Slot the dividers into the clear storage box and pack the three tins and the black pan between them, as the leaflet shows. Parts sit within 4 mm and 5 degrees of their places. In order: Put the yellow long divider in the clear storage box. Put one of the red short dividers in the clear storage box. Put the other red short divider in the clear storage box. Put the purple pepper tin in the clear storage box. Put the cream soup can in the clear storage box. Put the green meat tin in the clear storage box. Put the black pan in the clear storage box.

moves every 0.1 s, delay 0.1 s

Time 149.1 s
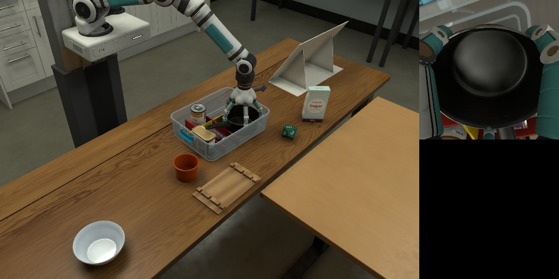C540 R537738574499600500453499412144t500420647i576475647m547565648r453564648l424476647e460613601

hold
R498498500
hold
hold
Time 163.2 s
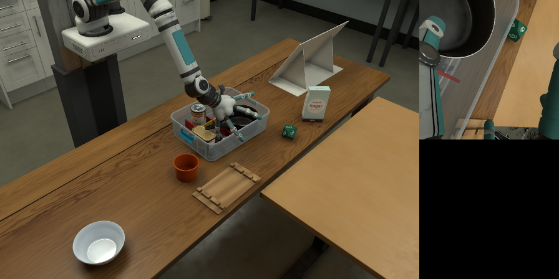C540 R534724546569571514539478411158t500410647i613463629m553573647r447573647l388464629e441599578

R500500501
R500499501
R500498501
R500497501
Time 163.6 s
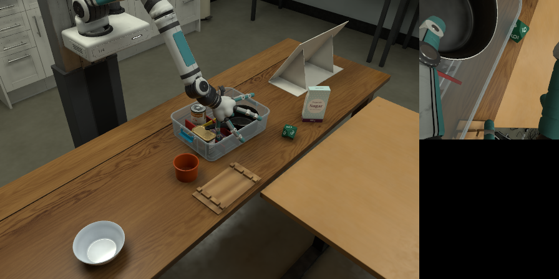C540 R534725546569571513539478411158t500410647i613463629m553573647r447573647l388464629e442600578

R500498501
R500498501
R500498501
R500498501
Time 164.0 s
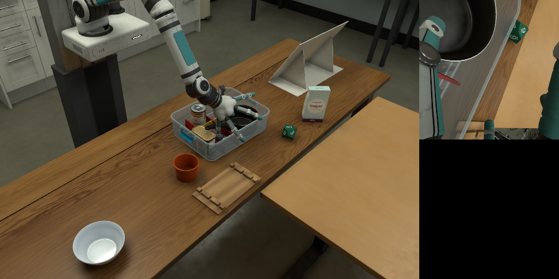C540 R535724547569571513539478411158t500410647i613463629m553573647r447573647l388464629e442600578

R500498501
R500498501
R500498501
R500498501
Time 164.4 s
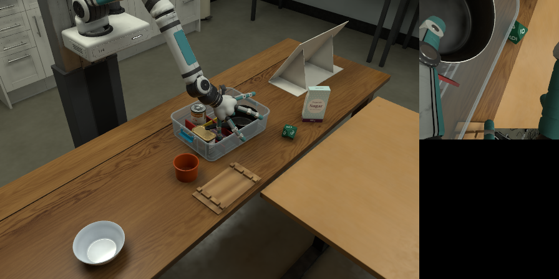C540 R535724547569571513539478411158t500410647i613463629m553573647r447573647l388464629e442600578

R499497501
hold
R499497500
R499496500
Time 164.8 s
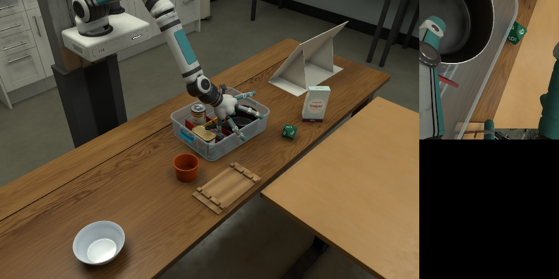C540 R536723547569571513539478411158t500410647i613463629m553573647r447573647l388464629e442599579

R499491500
R498485500
R498475500
R498467500
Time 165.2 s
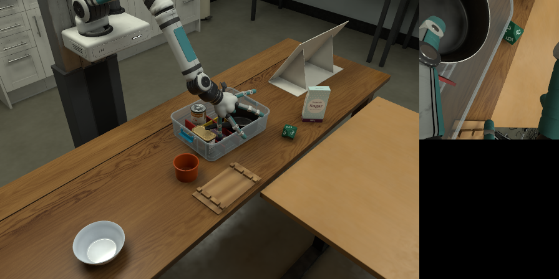C540 R536720547569571513539478411158t500410647i613463629m553573647r447573647l388464629e441597579

R499462500
R499462500
R499467501
R499474500
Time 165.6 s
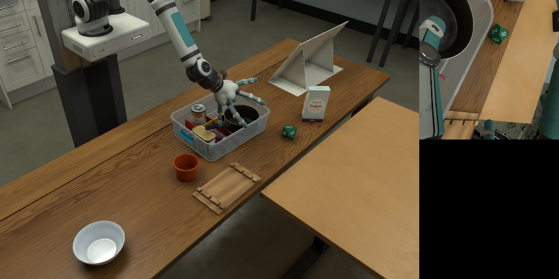C540 R536705547570571513539478411158t500410647i613463629m553573647r447573647l388464629e436587583

R499485500
hold
hold
hold
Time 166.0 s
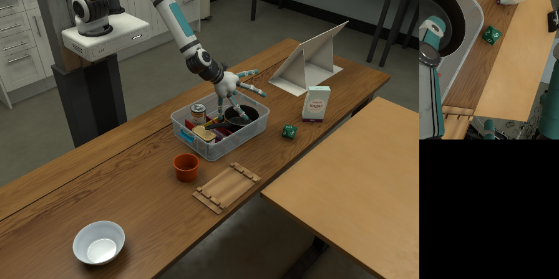C540 R536699547569571513539478411158t500410647i613463629m553573647r447573647l388464629e434584585

R498499500
hold
hold
hold
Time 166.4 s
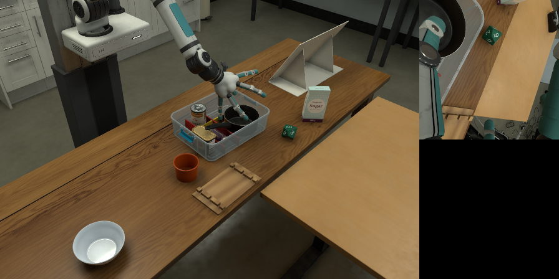C540 R536699547569571513539478411158t500410647i613463629m553573647r447573647l388464629e434584585

hold
hold
hold
hold
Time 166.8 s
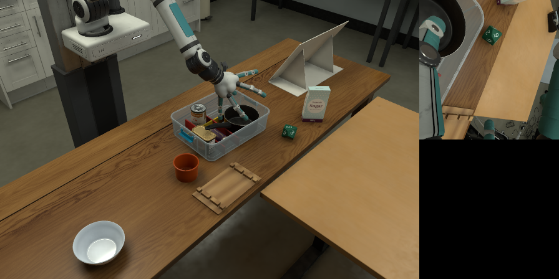C540 R536699547569571513539478411158t500410647i613463629m553573647r447573647l388464629e434584585

hold
hold
hold
hold
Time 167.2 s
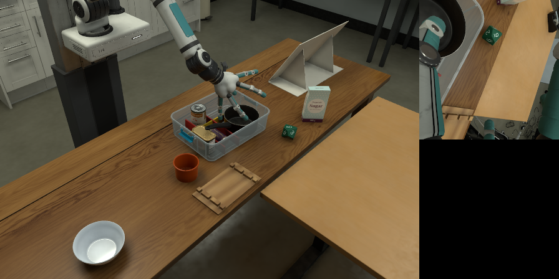C540 R536699547569571513539478411158t500410647i613463629m553573647r447573647l388464629e434584585

hold
hold
hold
hold
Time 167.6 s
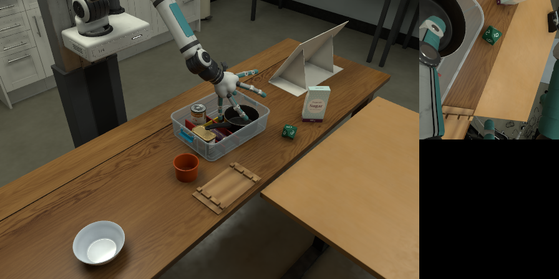C540 R536699547569571513539478411158t500410647i613463629m553573647r447573647l388464629e434584585

hold
hold
hold
hold
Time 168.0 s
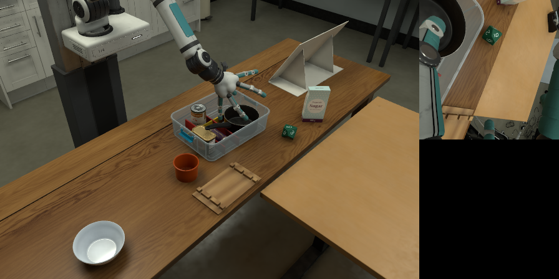C540 R536699547569571513539478411158t500410647i613463629m553573647r447573647l388464629e434584585

hold
hold
hold
hold
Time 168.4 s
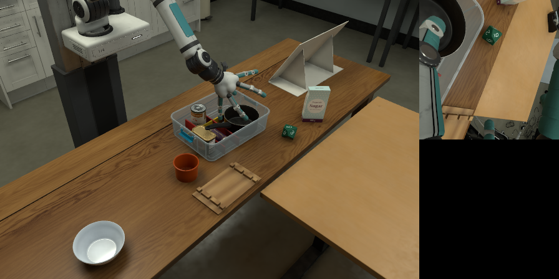C540 R536699547569571513539478411158t500410647i613463629m553573647r447573647l388464629e434584585

hold
hold
hold
hold
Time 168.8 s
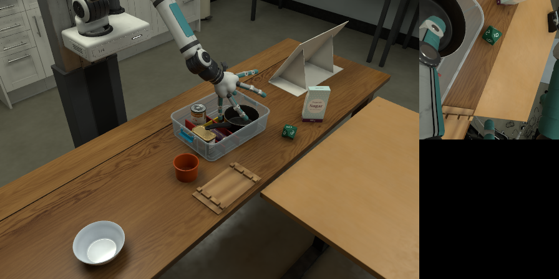C540 R536699547569571513539478411158t500410647i613463629m553573647r447573647l388464629e434584585

hold
hold
hold
hold
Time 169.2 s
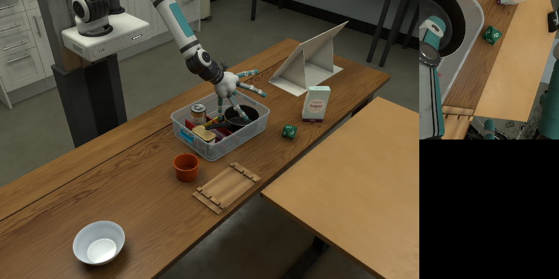C540 R536699547569571513539478411158t500410647i613463629m553573647r447573647l388464629e434584585

hold
hold
R497488501
R494478502
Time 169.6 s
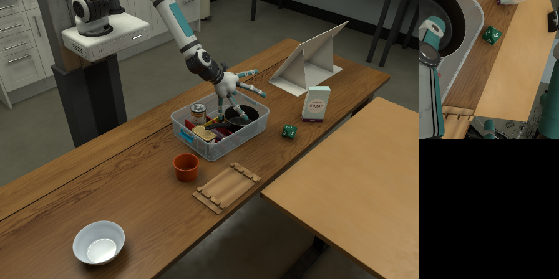C540 R536699547569571513539478411158t500410647i613463629m553573647r447573647l388464629e434584585

R485471507
R476471513
R468472517
R463474519
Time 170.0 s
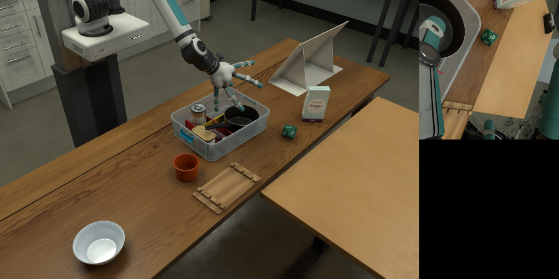C540 R530688550570571513539478411158t500410647i613463629m553573647r447573647l388464629e428575589

R464477518
R468480516
R475485513
R482489509
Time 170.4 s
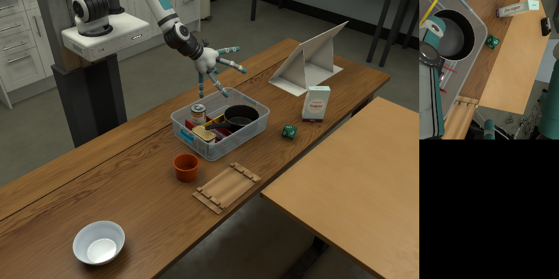C540 R516679558570570513539478411158t500410647i613463629m553573647r447573647l388464629e416564597

R490494504
hold
hold
hold
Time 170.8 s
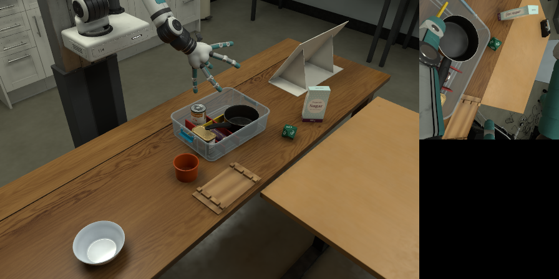C540 R511676560570571513539478411158t500410647i613463629m553573647r447573647l388464629e412561600

hold
hold
hold
hold
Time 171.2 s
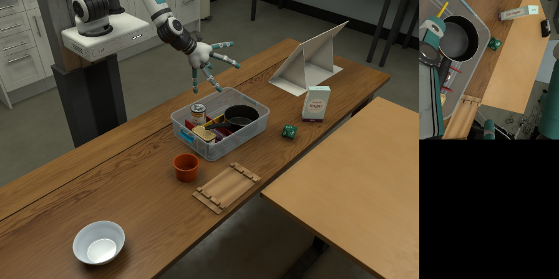C540 R511676560569571513539478411158t500410647i613463629m553573647r447573647l388464629e412561600

hold
hold
hold
hold
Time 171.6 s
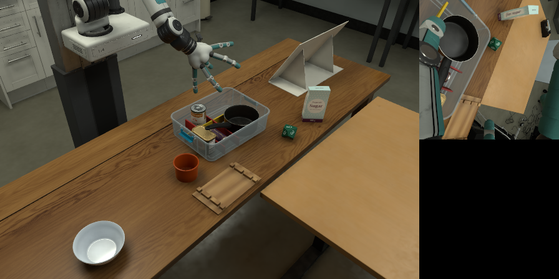C540 R511676560569571513539478411158t500410647i613463629m553573647r447573647l388464629e412561600

done
